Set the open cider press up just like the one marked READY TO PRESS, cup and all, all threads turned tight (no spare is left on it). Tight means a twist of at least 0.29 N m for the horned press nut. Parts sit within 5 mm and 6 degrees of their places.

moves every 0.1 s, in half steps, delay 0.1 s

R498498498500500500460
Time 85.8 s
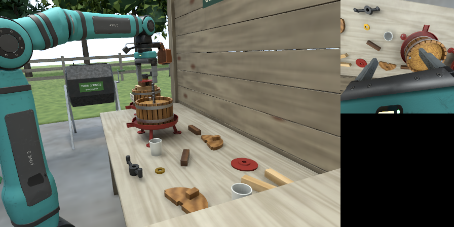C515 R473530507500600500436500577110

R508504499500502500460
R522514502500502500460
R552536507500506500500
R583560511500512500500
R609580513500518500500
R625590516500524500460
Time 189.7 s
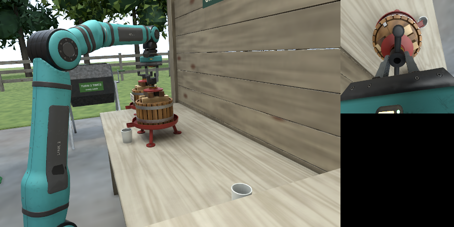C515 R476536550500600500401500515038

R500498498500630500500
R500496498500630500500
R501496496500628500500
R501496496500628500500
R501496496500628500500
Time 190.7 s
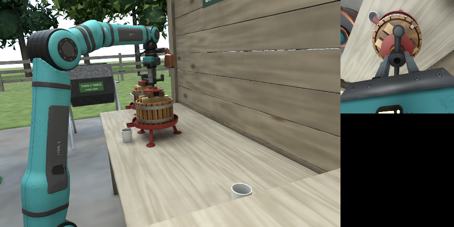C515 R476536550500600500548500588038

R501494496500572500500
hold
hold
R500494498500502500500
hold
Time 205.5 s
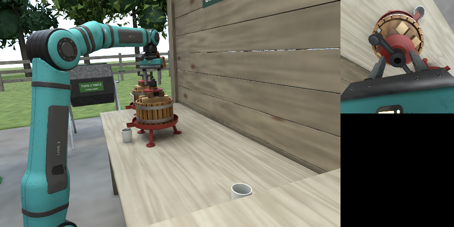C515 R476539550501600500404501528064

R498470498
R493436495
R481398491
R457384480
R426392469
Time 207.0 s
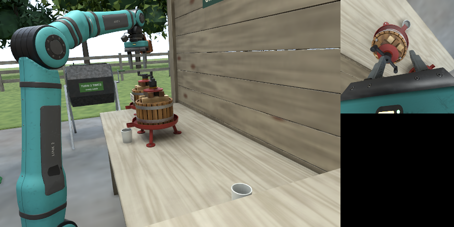C515 R459517544500600500404500528064

hold
hold
hold
hold
hold
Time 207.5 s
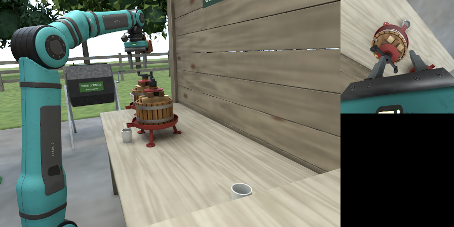C515 R459517544500600500404500528064

done
